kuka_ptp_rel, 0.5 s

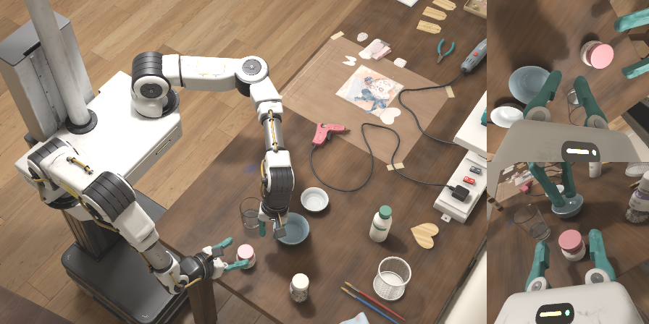R joints 8 57 7 108 -81 -61 -165, 486 -19 81, 32 88 -34, 94 -34 0, 61. L joints 41 88 82 89 100 -71 -15, 528 77 98, 3 -23 -97, -88 -47 9, 20. Torso joints 622. Camera 973 -594 1573, -35 45 -82, 80 59 -2

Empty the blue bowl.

R: PTP_REL {A1 0.02, A2 -7.32, A3 -0.07, A4 4.00, A5 -1.10, A6 0.07, A7 3.78}
L: PTP_REL {A1 9.59, A2 10.19, A3 5.98, A4 -13.11, A5 9.89, A6 1.46, A7 -21.87}
